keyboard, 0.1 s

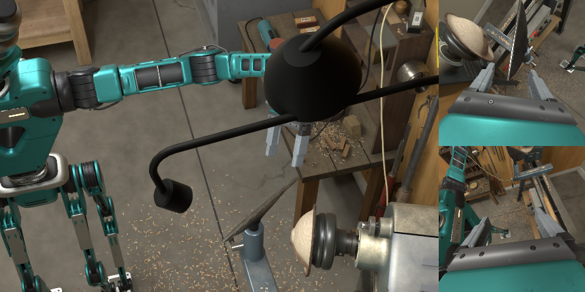R -591 964 760, 77 61 16, 18 4 -98, 94. L 119 1097 901, -16 82 -55, -66 33 67, 71. Camera 2279, -2 76 65, 100 3 0

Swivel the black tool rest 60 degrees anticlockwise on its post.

-
